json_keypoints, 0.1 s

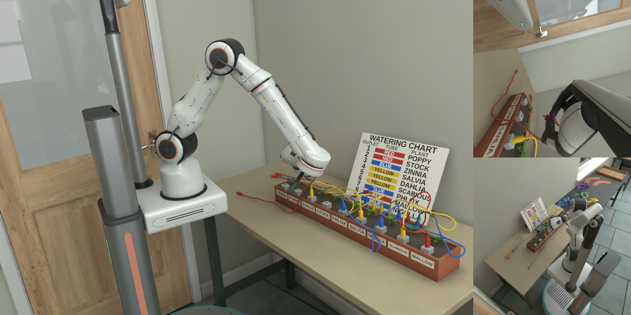R 497 -110 998, 60 43 -67, -21 90 39, 0, tips 28 51 155, 27 78 157, 9 64 89, -15 61 79, -32 60 72. Base. Camera -261 -1296 1558, 36 87 -33, 90 -41 -10
{"arm": {"points": [425.3, -161.2, 1079.0, 499.5, -118.7, 994.2, 495.4, -100.7, 1002.0], "thumb": [27.8, 51.1, 154.7], "index": [26.9, 78.2, 156.7], "middle": [9.1, 64.3, 89.1], "ring": [-14.8, 61.3, 79.0], "little": [-31.9, 59.8, 72.2]}, "base": [0.0, 0.0, 0.000]}

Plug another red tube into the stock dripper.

{"arm": {"points": [438.7, -197.1, 1052.0, 522.4, -166.4, 971.0, 516.4, -147.6, 974.5], "thumb": [30.9, 69.9, 144.0], "index": [29.4, 62.2, 147.6], "ring": [-14.3, 61.8, 78.4], "little": [-31.3, 59.7, 72.4]}}
